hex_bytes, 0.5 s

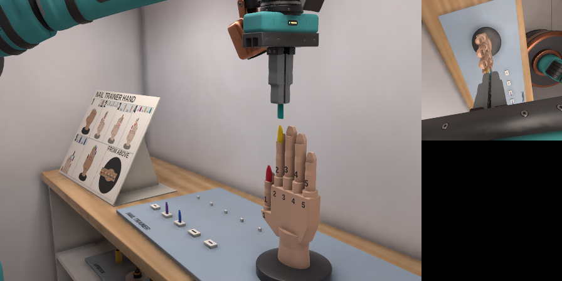R 106 59 647, 0 100 0, -85 0 -53, 2. Camera 363, 0 19 98, 100 2 0

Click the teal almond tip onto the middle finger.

81D7A4858800800800FFF
